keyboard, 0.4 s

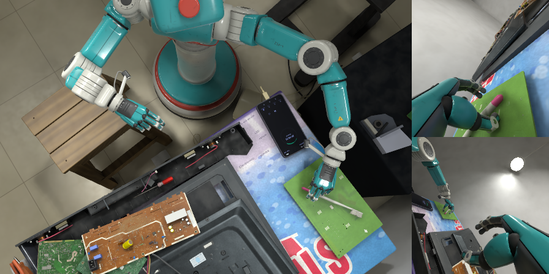R -113 883 192, 55 77 -33, 66 -64 -38, 34, tips 10 9 82, 16 52 83, 4 53 83, -7 27 43, -14 26 39. L 279 1029 44, -17 87 -47, 31 50 81, 32, tips 11 -8 81, 16 -50 83, 4 -50 83, -6 -26 44, -14 -26 40. Camera 1061, 0 98 18, 100 0 0

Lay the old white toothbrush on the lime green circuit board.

R> d1 s1 L> d8 r35 w18 k2 j1 z6 thumb 0 -14 2
